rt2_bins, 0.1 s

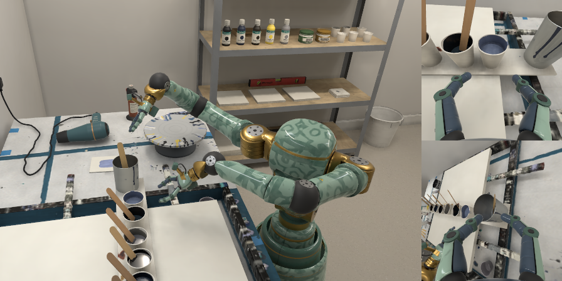R 349 -469 251, 76 -5 -65, -46 -74 -49, 22, tips 0 -17 97, 0 16 97. L 451 -280 155, 56 -64 -52, -76 -66 0, 51, tips 0 31 96, 0 -31 97. Camera 1117 250 850, -74 -42 -52, -52 85 5

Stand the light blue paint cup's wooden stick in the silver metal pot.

0 124 129 131 128 128 128 188 128 128 128 128 128 128 124 132 130 133 133 128 98 128 128 128 128 128 128
